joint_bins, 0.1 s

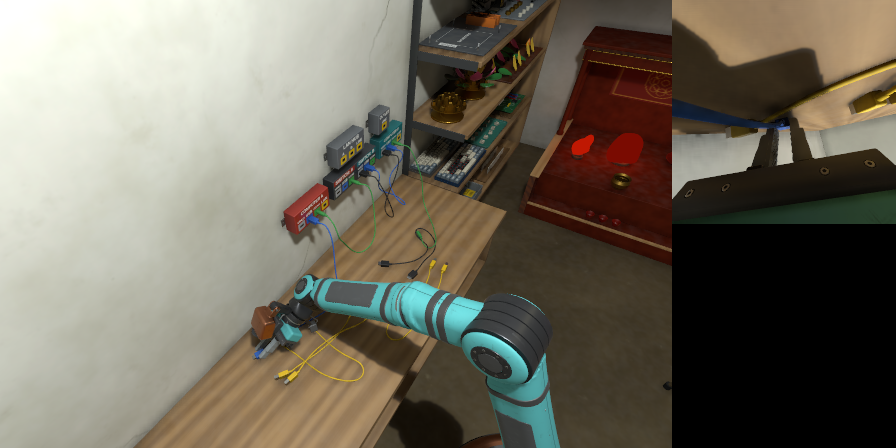R joints -2 16 107 65 57 -110, 803 201 16, 22 77 -60, -96 28 1, 17. Camera 213 449 1037, 52 -51 -68, -73 -68 -6

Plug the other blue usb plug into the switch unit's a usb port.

129 124 127 127 126 132 0
